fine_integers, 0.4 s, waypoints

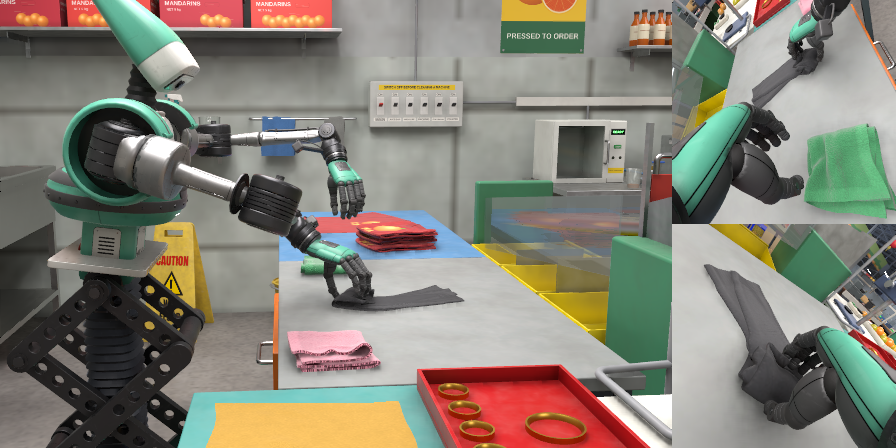R 490 -10 824, 24 -13 -96, 88 -40 27, 50, tips 15 14 124, 21 79 125, 4 79 125, -13 79 122, -28 82 109. L 492 315 955, -1 0 -100, -34 94 0, 47, tips 15 -16 124, 21 -78 125, 4 -78 126, -13 -78 122, -28 -80 109. Base. Camera 349 -1511 1240, 7 98 -17, 100 -7 0
48967,-1000,82370,24400,15637,1937,5005,1507,1442,12424,2113,7948,12526,377,7946,12536,-1279,7947,12188,-2750,8200,10923,49199,31460,95532,5454,-30862,55,4719,1522,-1585,12446,2090,-7810,12527,412,-7798,12564,-1266,-7845,12168,-2768,-8027,10918,0,0,0

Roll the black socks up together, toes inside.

49075,-1120,82116,24371,15659,1938,4020,1528,1953,12420,2113,7448,12526,377,7447,12536,-1279,7446,12188,-2750,7700,10923,49226,31458,95516,5452,-30859,55,4751,1512,-1597,12446,2086,-7793,12525,408,-7816,12568,-1244,-7877,12193,-2763,-8032,10915,-3,0,1
